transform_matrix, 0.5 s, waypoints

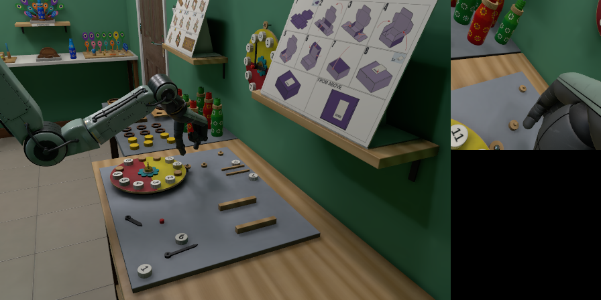R 595 -276 112, -1 1 -100, 99 -16 -1, 25, tips 19 26 148, 19 87 150, 8 52 89, -14 48 80. Base. Camera -303 -932 610, 79 45 -42, 51 -86 2
matrix: 0.159 0.987 -0.006 0.595 0.987 -0.159 0.009 -0.276 0.008 -0.007 -1.000 0.112; gripper: 0.025; thumb: 0.019 0.026 0.148; index: 0.019 0.087 0.150; middle: 0.008 0.052 0.089; ring: -0.014 0.048 0.080
base: 0.000 0.000 0.000

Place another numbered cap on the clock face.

matrix: 0.632 0.775 -0.002 0.731 0.775 -0.632 -0.001 -0.384 -0.002 -0.001 -1.000 0.070; index: 0.019 0.086 0.150; middle: 0.008 0.053 0.089; ring: -0.014 0.048 0.079
